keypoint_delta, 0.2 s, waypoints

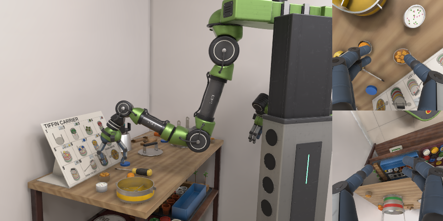R 498 389 1554, -15 97 21, -64 6 -76, 56, tips 0 -37 145, 12 36 146, -12 36 147. L -226 420 1231, 9 99 -5, -98 8 -18, 62, tips 0 40 145, 12 -39 147, -12 -39 147. Base. Camera 1342, 0 15 99, 100 -2 0

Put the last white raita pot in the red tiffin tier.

R500500500503500503497500497t500500500i500500501m500501500 L469518442498499487502500510t500500500i500500500m500500500 B500500500
